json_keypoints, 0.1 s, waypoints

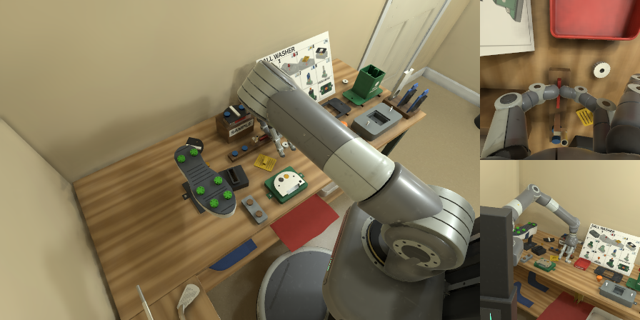R 518 -406 30, 0 0 -100, -89 45 0, 0, tips 0 -14 158, 30 124 158, 0 8 161, -30 124 157. Base. Camera 271 315 875, 28 -52 -81, -88 -48 0
{"arm": {"points": [518.3, -406.6, 150.1, 527.3, -410.9, 30.1, 509.4, -401.9, 30.1], "thumb": [0.0, -13.7, 158.5], "index": [30.3, 123.6, 158.1], "middle": [0.0, 8.5, 160.7], "ring": [-30.3, 124.5, 157.2]}, "base": [0.0, 0.0, 0.000]}

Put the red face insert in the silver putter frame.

{"arm": {"points": [513.6, -397.1, 220.1, 522.5, -402.1, 100.1, 504.6, -393.2, 100.1], "thumb": [0.0, -8.8, 155.3], "index": [30.3, 114.1, 166.0], "middle": [0.0, 0.2, 156.4], "ring": [-30.3, 115.0, 164.3]}, "base": [-0.3, 0.0, -0.001]}
